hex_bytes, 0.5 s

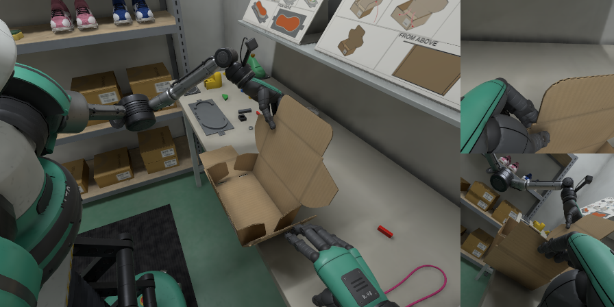R 118 442 203, -24 81 53, -31 -58 75, 96, tips 15 -12 123, 21 106 124, 4 106 125, -13 107 122, -28 102 104. L 107 356 542, 13 66 -74, -91 -23 -36, 0, tips 16 -38 124, 21 -51 126, 4 -52 124, -12 -50 122, -28 -49 109. Base. Camera 1371, -2 64 77, 100 4 0

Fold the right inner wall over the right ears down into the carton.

8008008008008008000008008008008008008008008008008008008008008008007E898E8119808049AAFFF800800800800800800800800800800800800800800800800800800
